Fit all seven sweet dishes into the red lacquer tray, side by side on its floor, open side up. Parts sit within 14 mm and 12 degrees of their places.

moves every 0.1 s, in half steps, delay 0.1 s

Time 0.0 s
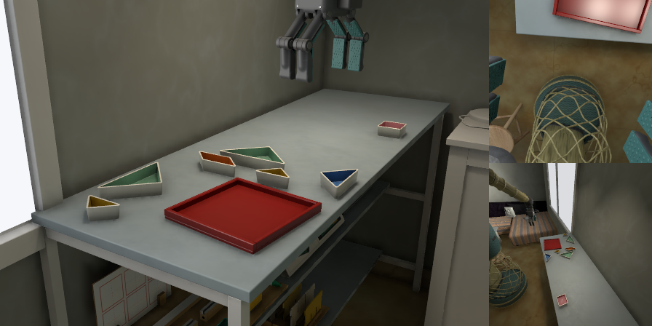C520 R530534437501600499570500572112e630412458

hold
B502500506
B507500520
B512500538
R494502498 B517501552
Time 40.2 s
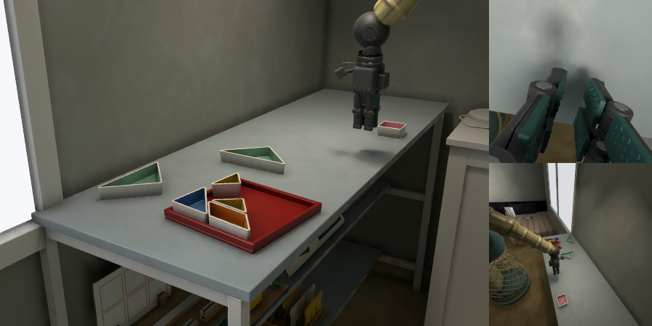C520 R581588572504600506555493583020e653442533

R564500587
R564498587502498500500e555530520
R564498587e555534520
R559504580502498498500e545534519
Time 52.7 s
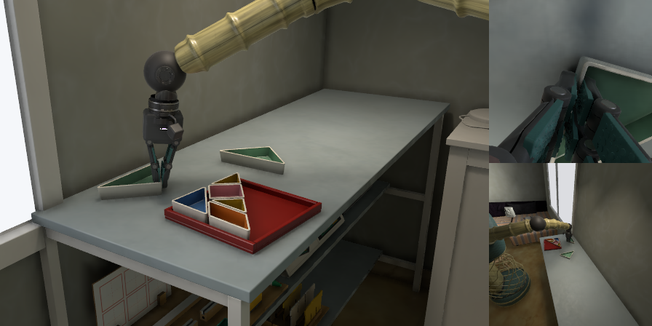C520 R455604510491600498403490477003e569494519

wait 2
R500480500
R500458498
R508432495500506500500
R519422487500516500500
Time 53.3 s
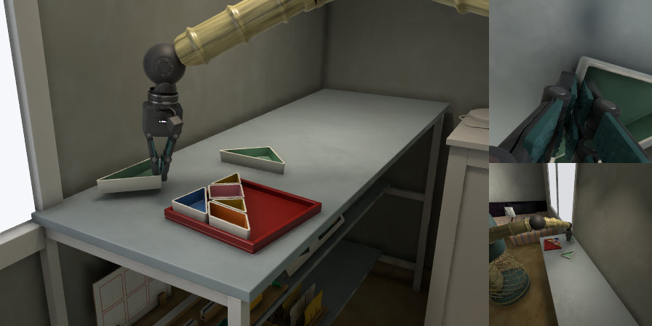C520 R455598510491600498403491478003e570491519

R542440475498536498500e532434502
R565470462498554496500e534432498
R575492457498562496500
R579496453498566496500
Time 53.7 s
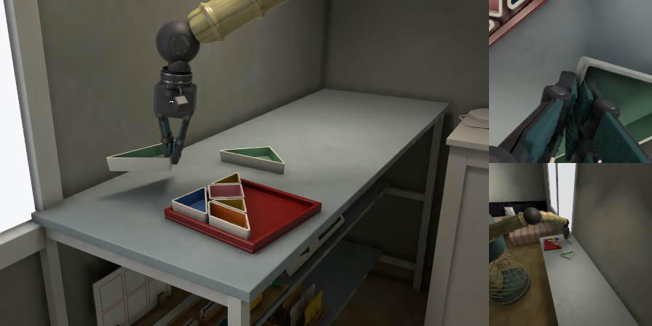C520 R465588504492600501401492508003e576477519

R580498451498566498500
R577500453500566498500e518428467
R577500455500566498500e515430461
R577500455500566498500e513430453
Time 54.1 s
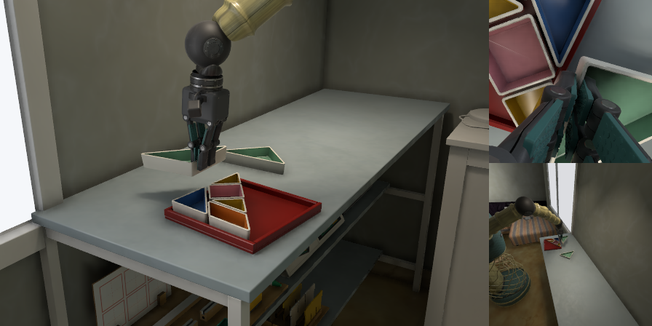C520 R482588494494600504416493554003e581461514

R579498453500566498500e510430443
R579498455502566500500e508430436
R577498455502566500500
R575500457502562500500
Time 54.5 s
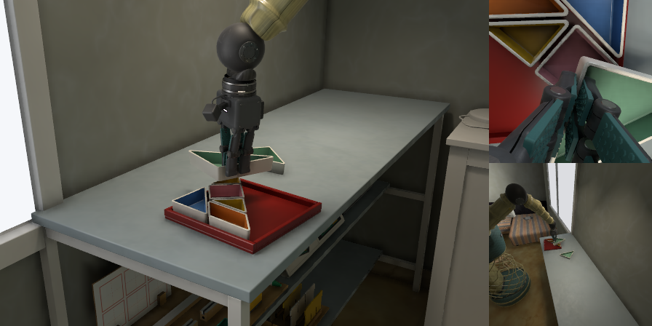C520 R499588485496600507452492588003e584446502

R565508462502554500500
R552514470502544500500
R529520482502526500500
R513520491502512500500
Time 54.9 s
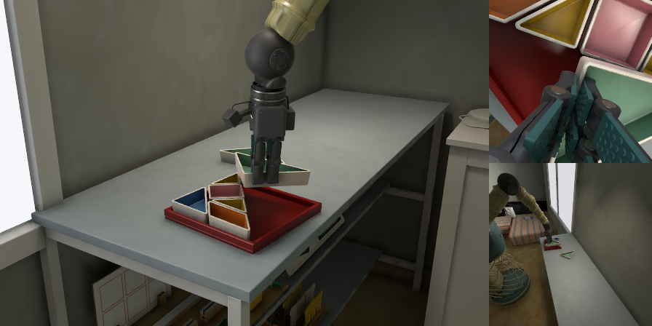C520 R512590477499600509487491599003e583435486

R502514498
hold
hold
hold
R500502498500498498500
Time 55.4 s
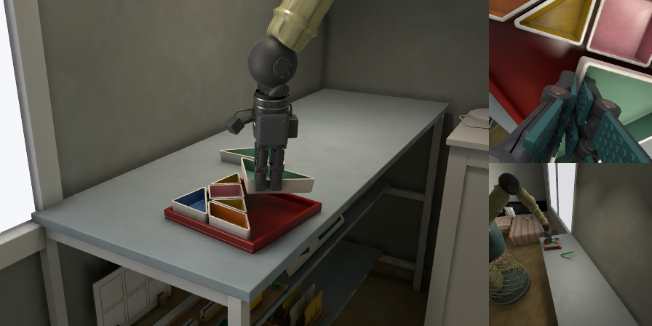C520 R513592477499600510490490599003e580435483

R500508498
R500514500
R500516500
R500520500
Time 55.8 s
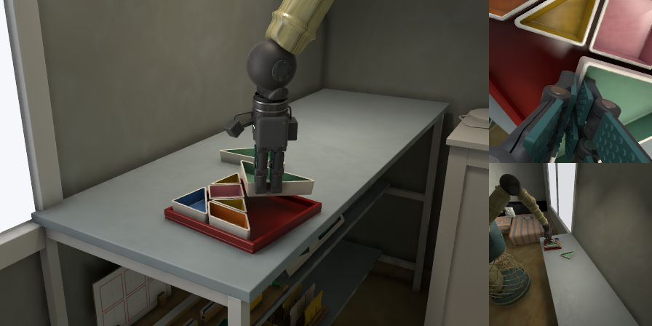C520 R513594477500600510489491599003e579436483

R500522500e484516501
R498524504
R495522510
R495516508
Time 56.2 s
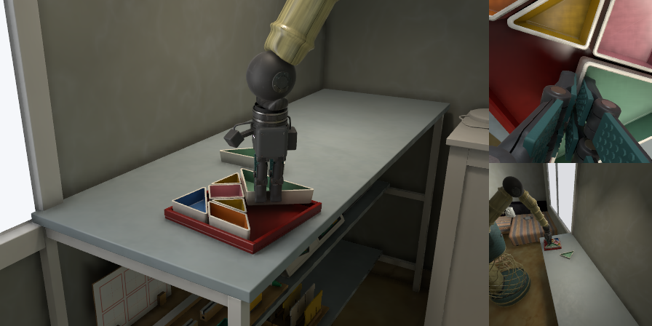C520 R513599477500600510489490599003e576439484

R498510502
hold
hold
R500502500
